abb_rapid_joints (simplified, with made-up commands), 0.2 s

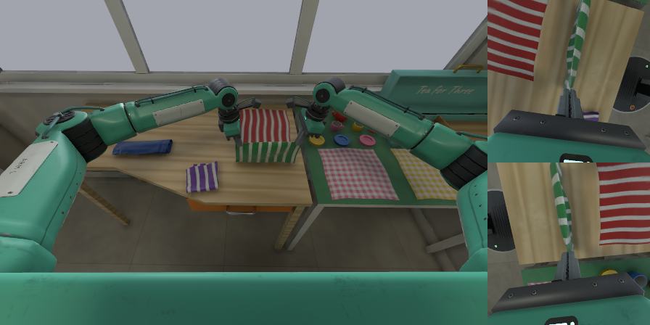R joints 69 41 -73 90 82 -84 -47, 640 -207 868, -1 20 -98, 100 4 0, 2. L joints 76 22 -85 84 83 -78 -26, 634 16 867, 1 -21 -98, -100 -4 0, 3. Torso joints 611. Base. Head 0 52. Camera 132 -1 1395, 61 0 -79, 0 -100 0
T_ROB_R: MoveAbsJ [68.8,41.4,-72.8,89.7,82.5,-84.4,-47.1], v10, fine, tool0;
T_ROB_R: g_MoveTo 2.4;
T_ROB_L: MoveAbsJ [76.4,21.5,-84.7,84.4,82.5,-78.2,-26.2], v10, fine, tool0;
T_ROB_L: g_MoveTo 2.6;
Set_torso [611.2];
Set_base [0.0,0.0,0.0];
Set_head [-0.1,52.0];

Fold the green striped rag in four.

T_ROB_R: MoveAbsJ [68.0,42.2,-72.9,91.7,82.1,-83.9,-46.0], v60, fine, tool0;
T_ROB_R: g_MoveTo 0.0;
T_ROB_L: MoveAbsJ [75.8,22.3,-84.9,86.4,81.8,-77.9,-25.0], v60, fine, tool0;
T_ROB_L: g_MoveTo 4.2;
